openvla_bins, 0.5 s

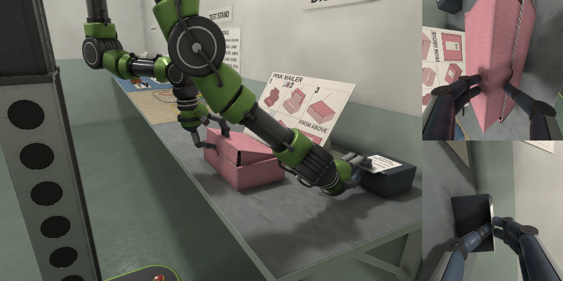R 411 71 730, 85 -19 48, -1 -94 -35, 0, tips 0 -6 144, 12 6 146, -12 6 146. L 22 -4 845, 63 58 51, -66 75 -4, 37, tips 0 27 145, 12 -27 147, -12 -27 147. Base. Camera 403, -2 -94 -35

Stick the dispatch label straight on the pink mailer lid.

129 102 119 128 128 128 1 128 128 128 128 128 128 128 128 128 123 151 133 125 126 134 66 128 130 128 128 128 128 128 130 127 128 128 128
